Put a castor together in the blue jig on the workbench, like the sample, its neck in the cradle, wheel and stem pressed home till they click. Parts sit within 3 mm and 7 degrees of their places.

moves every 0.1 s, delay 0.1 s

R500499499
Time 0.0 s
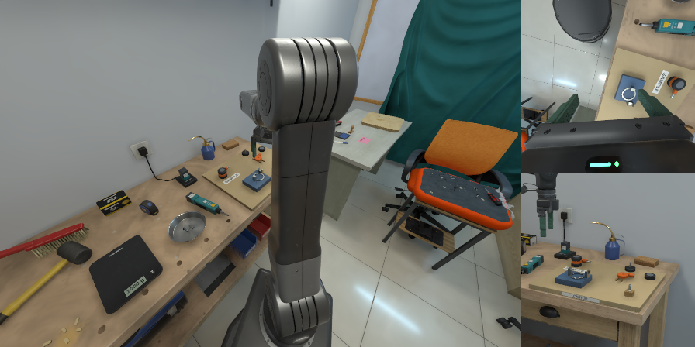C539 R505602401500600500406500534110e510514313

B503499500
B511497500
R502500500 B522495500
B533493500
R502501502 B542491500
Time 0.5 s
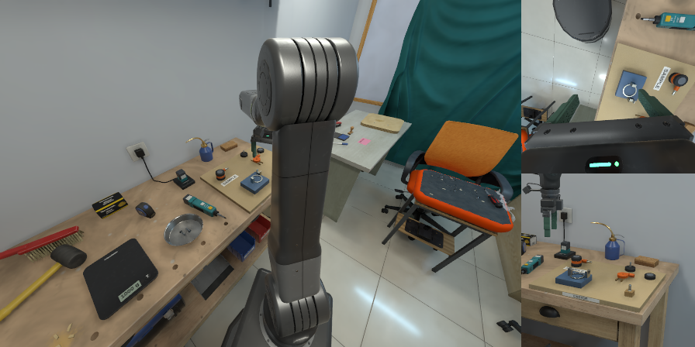C539 R505601401500600500406500534110e510514314

B550488499
B556487499
B560486500
B562486500
B563485499
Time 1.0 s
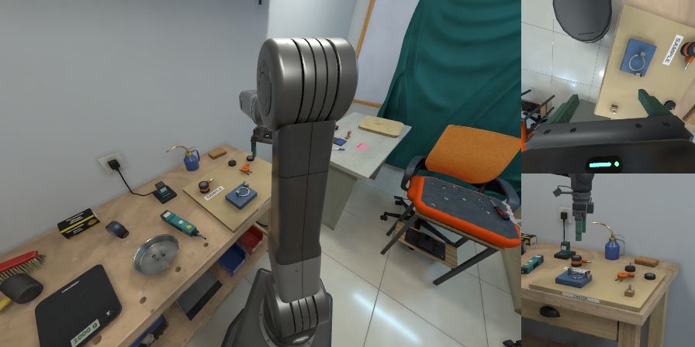C539 R505602401500600500406500534110e510514313

B562485499
B559486500
B554488500
B547489499
B539491499
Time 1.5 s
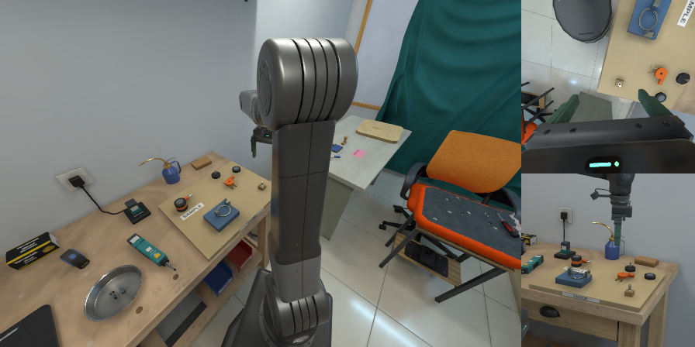C540 R504602400500600500406500534110e509514312

B530493500
B519496500
B508498500
hold
hold
